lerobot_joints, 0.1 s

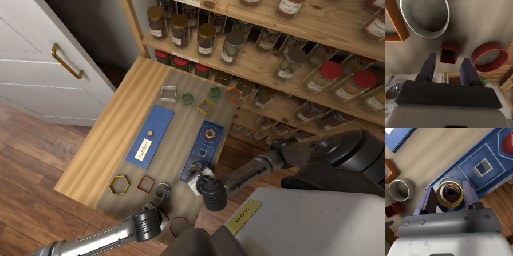R joints -2 26 -72 131 -28 -97 73, 225 -69 96, 57 -4 -82, -8 -100 0, 56. L joints 61 35 -127 132 34 -73 35, 202 145 69, 0 1 -100, -98 -18 0, 53. Torso joints 535. Base. Camera 199 -35 795, 23 -21 -95, -67 -74 0
{"right_j1.pos": -1.5, "right_j2.pos": 26.0, "right_j3.pos": -71.6, "right_j4.pos": 130.5, "right_j5.pos": -27.7, "right_j6.pos": -96.6, "right_j7.pos": 73.2, "right_grip.pos": 60, "left_j1.pos": 61.4, "left_j2.pos": 34.6, "left_j3.pos": -127.2, "left_j4.pos": 131.9, "left_j5.pos": 34.4, "left_j6.pos": -73.1, "left_j7.pos": 35.3, "left_grip.pos": 56, "t1.pos": 534.8, "forward.pos": 0.0, "left.pos": 0.0, "turn_left.pos": 0.0}

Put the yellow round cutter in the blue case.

{"right_j1.pos": -2.0, "right_j2.pos": 26.2, "right_j3.pos": -71.7, "right_j4.pos": 129.1, "right_j5.pos": -28.1, "right_j6.pos": -95.1, "right_j7.pos": 74.1, "right_grip.pos": 46, "left_j1.pos": 60.3, "left_j2.pos": 34.0, "left_j3.pos": -127.4, "left_j4.pos": 129.9, "left_j5.pos": 33.6, "left_j6.pos": -72.1, "left_j7.pos": 34.6, "left_grip.pos": 56, "t1.pos": 534.7, "forward.pos": 0.0, "left.pos": 0.0, "turn_left.pos": 0.0}
